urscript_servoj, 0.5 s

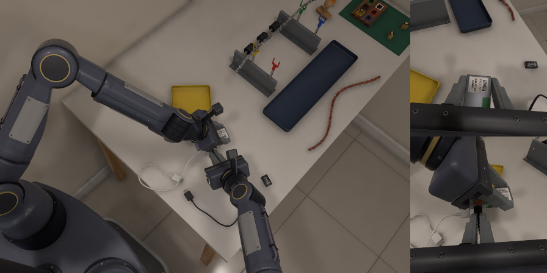R joints 51 51 55 109 -20 19 117, 515 -117 108, 37 71 -60, 89 -46 0, 4. L joints -10 57 29 91 84 -33 70, 584 -92 107, 57 -30 -76, -47 -88 0, 41. Torso joints 499. Camera 146 -309 1158, 35 22 -91, 63 -77 6
servoj([0.8893, 0.8862, 0.9639, 1.9105, -0.3577, 0.3323, 2.0373]) # right
rq_move(246) # right
servoj([-0.1717, 0.9974, 0.5020, 1.5947, 1.4701, -0.5787, 1.2185]) # left
rq_move(159) # left
set_torso([0.499])

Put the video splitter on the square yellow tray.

servoj([0.8828, 0.9019, 0.9641, 1.9093, -0.3579, 0.3155, 2.0296]) # right
rq_move(255) # right
servoj([-0.1777, 0.9999, 0.5064, 1.5911, 1.4857, -0.5864, 1.2253]) # left
rq_move(182) # left
